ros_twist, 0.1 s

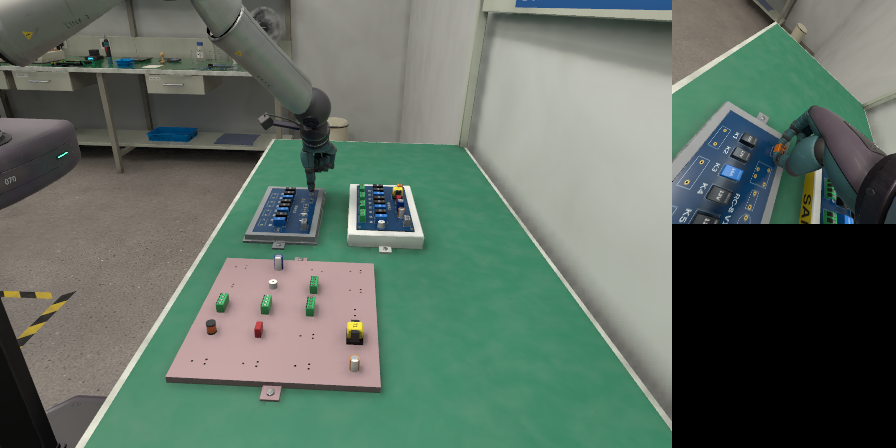R 540 401 33, -1 1 -100, 2 100 1, 4, tips 15 32 124, 16 58 125, 7 45 63, -10 43 56, -22 42 51. Base. Camera 646 -589 422, -4 89 -45, 100 6 2

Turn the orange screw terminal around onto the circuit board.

twist: {linear: {x: 0.009, y: -0.002, z: -0.010}, angular: {x: 0.00, y: 0.00, z: 0.00}}
gripper: {position: 0.001}
thumb: {thumb_x: 0.000, thumb_y: 0.000, thumb_z: 0.000}
index: {index_x: 0.000, index_y: 0.000, index_z: 0.000}
middle: {middle_x: 0.000, middle_y: 0.000, middle_z: 0.000}
ring: {ring_x: 0.000, ring_y: 0.000, ring_z: 0.000}
little: {little_x: 0.000, little_y: 0.000, little_z: 0.000}
cmd_vel: {linear: {x: 0.000, y: 0.000}, angular: {z: 0.00}}
